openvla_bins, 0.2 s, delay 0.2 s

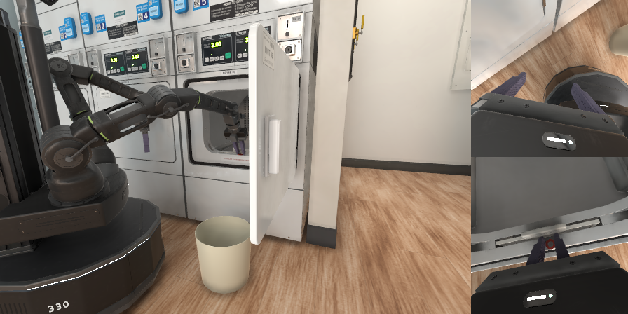R 28 -29 1158, 22 73 64, 92 6 -38, 23. L -480 -48 1172, 2 98 22, 38 19 -91, 110. Camera 685, -2 -98 -22

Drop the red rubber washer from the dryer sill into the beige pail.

125 114 118 126 128 129 40 128 128 128 128 128 128 255
